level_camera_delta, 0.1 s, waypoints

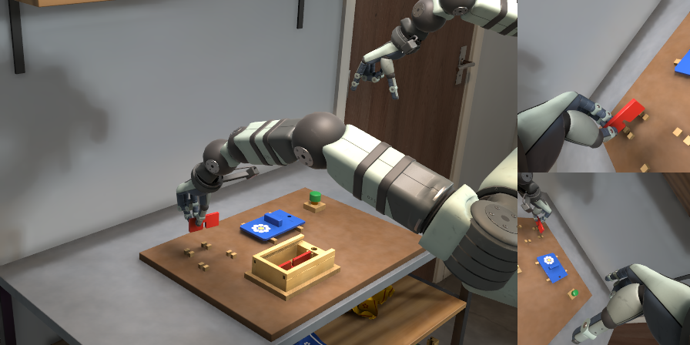R 269 407 1466, 0 100 0, -83 0 56, 61, tips 13 -11 103, 13 89 104, 5 36 63, -8 34 55. L -105 666 1327, 0 100 0, 66 0 -75, 2, tips 12 -30 104, 20 -44 106, 5 -45 105, -8 -34 51. Base. Camera 771, 2 38 92, 100 -4 0

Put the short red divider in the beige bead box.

R499500499500500500500t500500500i500500500m500500500r500500501 L551492481500534499498t501491497i499507498m499504498r500500497 B500500500
